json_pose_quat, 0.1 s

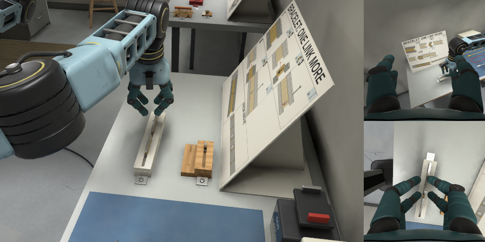R 478 107 86, 1 16 -99, 100 -4 1, 11, tips 19 -14 131, 19 14 131, -19 14 131, -19 -14 131. L 386 309 393, 84 -46 -30, -51 -85 -15, 112, tips 19 66 131, 19 -66 131, -19 -66 131, -19 66 131. Base. Camera 461 -543 527, 11 79 -60, 99 -11 3
{"right": {"position": [0.478, 0.107, 0.086], "rotation": [0.055, -0.720, -0.689, -0.062], "gripper": 0.011, "thumb": [0.019, -0.014, 0.131], "index": [0.019, 0.014, 0.131], "middle": [-0.019, 0.014, 0.131], "ring": [-0.019, -0.014, 0.131]}, "left": {"position": [0.386, 0.309, 0.393], "rotation": [0.102, 0.762, -0.258, 0.585], "gripper": 0.112, "thumb": [0.019, 0.066, 0.131], "index": [0.019, -0.066, 0.131], "middle": [-0.019, -0.066, 0.131], "ring": [-0.019, 0.066, 0.131]}, "base": [0.000, 0.000, 0.000]}

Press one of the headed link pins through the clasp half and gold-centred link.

{"right": {"position": [0.481, 0.104, 0.089], "rotation": [0.088, -0.775, -0.615, -0.114], "gripper": 0.012, "middle": [-0.019, 0.015, 0.131]}, "left": {"rotation": [0.101, 0.762, -0.258, 0.585]}}
